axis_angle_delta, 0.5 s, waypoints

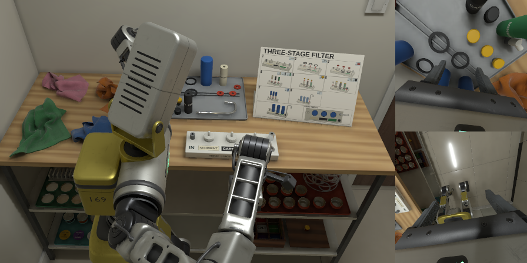R 309 -144 1169, 0 0 -100, 0 -100 0, 110. L 80 703 934, 1 0 -100, -87 -48 0, 70. Base. Camera 193 -676 1938, 0 72 -69, 100 1 1

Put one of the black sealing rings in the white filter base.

right position: 0.0 0.0 0.0
left position: 0.1 0.0 -2.0; rotation: 0.01 0.01 1.00 12.0
base: 0.0 0.0 0.0
